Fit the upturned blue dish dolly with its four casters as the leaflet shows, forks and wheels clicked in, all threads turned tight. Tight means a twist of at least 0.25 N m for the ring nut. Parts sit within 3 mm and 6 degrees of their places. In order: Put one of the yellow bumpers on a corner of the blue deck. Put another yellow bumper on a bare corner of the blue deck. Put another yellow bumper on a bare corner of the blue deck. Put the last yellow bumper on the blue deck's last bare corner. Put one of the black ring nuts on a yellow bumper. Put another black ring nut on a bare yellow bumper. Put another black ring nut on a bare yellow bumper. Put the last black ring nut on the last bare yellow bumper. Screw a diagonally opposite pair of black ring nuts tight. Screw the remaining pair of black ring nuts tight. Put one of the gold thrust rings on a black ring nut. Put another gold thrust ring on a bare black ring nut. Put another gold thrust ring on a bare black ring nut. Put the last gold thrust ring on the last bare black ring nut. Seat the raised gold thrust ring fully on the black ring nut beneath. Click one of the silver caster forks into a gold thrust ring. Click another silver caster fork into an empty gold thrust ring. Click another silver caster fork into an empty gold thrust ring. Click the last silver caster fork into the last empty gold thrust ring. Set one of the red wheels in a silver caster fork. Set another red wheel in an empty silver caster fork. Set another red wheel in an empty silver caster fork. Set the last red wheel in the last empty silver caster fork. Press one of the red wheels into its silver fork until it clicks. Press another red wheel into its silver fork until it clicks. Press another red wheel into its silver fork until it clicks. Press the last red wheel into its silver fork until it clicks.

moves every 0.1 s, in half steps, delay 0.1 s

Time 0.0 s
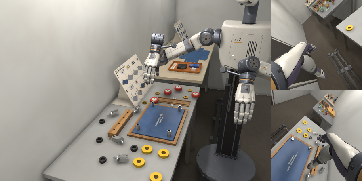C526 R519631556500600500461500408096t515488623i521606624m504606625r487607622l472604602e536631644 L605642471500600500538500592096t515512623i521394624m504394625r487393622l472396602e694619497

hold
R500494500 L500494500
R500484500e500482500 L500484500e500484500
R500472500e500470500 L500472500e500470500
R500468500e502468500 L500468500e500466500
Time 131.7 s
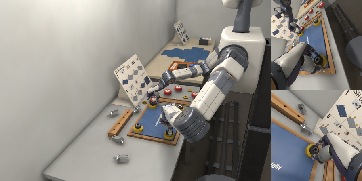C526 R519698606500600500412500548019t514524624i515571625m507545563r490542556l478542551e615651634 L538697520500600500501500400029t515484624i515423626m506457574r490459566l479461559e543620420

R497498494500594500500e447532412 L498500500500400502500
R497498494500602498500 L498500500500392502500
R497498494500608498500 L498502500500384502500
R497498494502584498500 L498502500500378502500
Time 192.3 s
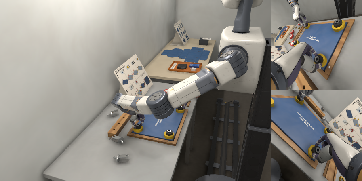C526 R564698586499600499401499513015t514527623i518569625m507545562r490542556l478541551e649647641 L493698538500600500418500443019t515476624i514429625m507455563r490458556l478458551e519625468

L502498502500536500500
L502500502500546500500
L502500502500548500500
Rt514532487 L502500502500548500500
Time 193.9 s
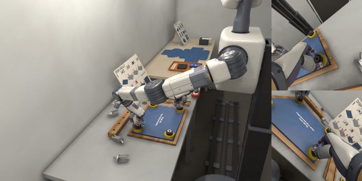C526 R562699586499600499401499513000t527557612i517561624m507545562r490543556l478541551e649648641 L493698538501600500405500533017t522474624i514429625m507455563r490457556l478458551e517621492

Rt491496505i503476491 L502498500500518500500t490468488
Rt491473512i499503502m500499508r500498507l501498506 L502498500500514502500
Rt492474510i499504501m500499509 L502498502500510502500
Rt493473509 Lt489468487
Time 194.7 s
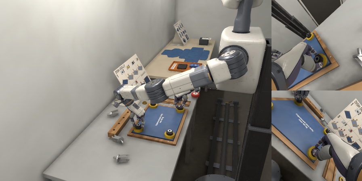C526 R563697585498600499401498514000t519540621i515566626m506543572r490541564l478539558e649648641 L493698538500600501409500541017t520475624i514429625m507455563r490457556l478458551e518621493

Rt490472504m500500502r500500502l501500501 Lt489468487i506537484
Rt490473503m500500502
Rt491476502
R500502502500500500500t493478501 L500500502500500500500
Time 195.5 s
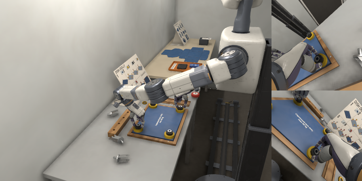C526 R563696586498600499401499514018t512521626i515565626m506543574r490541566l479539560e649648641 L493698538500600501408500539017t517475624i517430625m507455563r490457556l478458551e518621493

Rt502506499 Lt495478493i502524492
Rt502505499 Lt499495499i501506499
L502500500498502502500t500501500i501498500
Lt500503500i501496500
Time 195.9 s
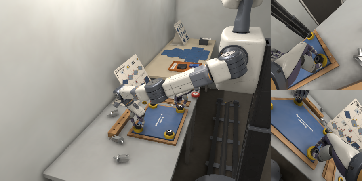C526 R563696586498600499401499514011t515528624i515565626m506543574r490541566l479539560e649648641 L493698538500600501408500540020t517477624i517429625m507455563r490457556l478458551e518621493

Rt501503500 L500502500498490500500t499507500i501493500m500500501r500500501l500500501
L500502500500452500500t498507500i499493500m500501506r500501502l501502503
L500502500500414500500i498498500m500502507r500502506l501503504
Rt501503499 L498500496500392500500t499501500m500501507r500501504l500501503e499516409
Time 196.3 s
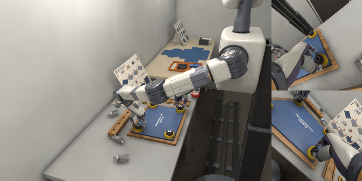C526 R563696586498600499401499514010t515529625i515565626m506543574r490541566l479539560e649648641 L493698538499600500403500523029t516483624i517422625m507456566r490458558l478459553e518621492

Rt501503499 L498500498500386500500m500500506l500501502
L498500498502384500500r500502503l500500502
L500500500502384500500r500502504e521514378
L498500498502384500500m500500501l501500502
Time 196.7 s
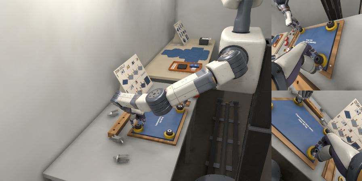C526 R563696586498600499401499514010t515529624i515565626m506543574r490541566l479539560e649648641 L493699538500600499418499443028t515483624i515424625m507457573r490460563l478461556e519626468

L500498500502398500500r500500502
L500500500502434500500r500499501l501500502
Lr500499501l500500502
hold
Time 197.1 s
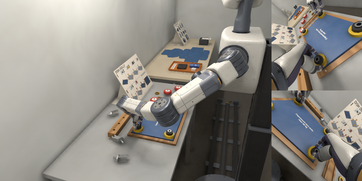C526 R563696586498600499401498514009t515530624i515565626m506543574r490541566l479539560e649648641 L493698537500600499452499412028t515483624i515424625m507457574r490460565l479461558e523626455

hold
L500500500500504500500t500498500i500502500
L500500498500510500500t500488500i500512500
L500500500500524500500
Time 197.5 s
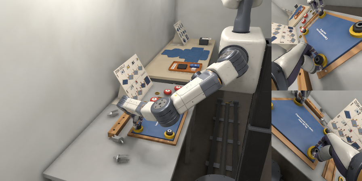C526 R563696586498600499401499514009t516530624i515565626m506543574r490541566l479539560e649648641 L493698538500600500451500413024t515481624i515426625m507457574r490460566l478461559e523626455

L500500500500538500500t500499500i500502500
L500500500500546500500t500491498i501510497m500500499r500500499
L500502500500550500500t500477493i503523492m500500497r500500497l501500498e483492548
Rt500501500 L498500500500550500500t502464487i506535486
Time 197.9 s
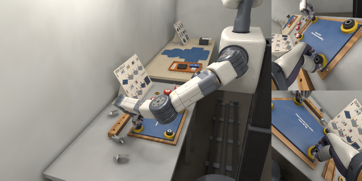C526 R563696586498600499401498514009t516530624i515565626m506543574r490541566l479539560e649648641 L493698538500600500429500430019t518478624i514430625m507457573r490460565l478461559e521626462

L500500500500548500500t499465487i506534486m500500497r500500497l501499497
L500500500500548500500t497465486i507536485m500500497r500500497
L500500500498548500500t494465487m500500497l501500498
Rt499501500 L500498502498538500500t493466487m500500497r500500497l500500498
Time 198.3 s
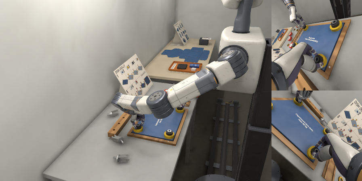C526 R563696586498600499401498514009t516530624i515565626m506543574r490541566l479539560e649648641 L493699537500600500411500455016t523475624i514431625m507457569r490460561l479460556e519625472

L500498504500528500500
L500500502500520502500t491467487m500500497r500499497l500500498
Rt499501499 L500500502500518502500
L500498504500518500500t490467487m500500497r500499497l500499498
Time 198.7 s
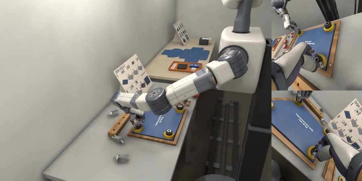C526 R563696586498600499401498514009t515530625i515565626m506543574r490541566l479539560e649648641 L493699537499600500405499468015t523474624i515432625m507457565r490459559l479460553e518625476

L500498504500518500500
L500500502500496500500t488467487m500499498r500499498l500499498
hold
hold
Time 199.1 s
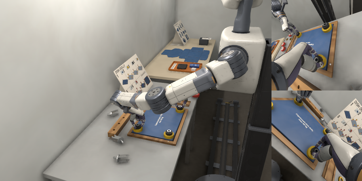C526 R563696586498600499401499514010t515529624i515565626m506543574r490541566l479539560e649648641 L493699537500600500405500470015t523474624i515432625m507456563r490459556l478459552e518624477

Lt488467486i506535484m500499500r499498499
Rt500501500
Rt500500501
Rt500495501i499507501
Rt500482503i499521502 Lt487467486
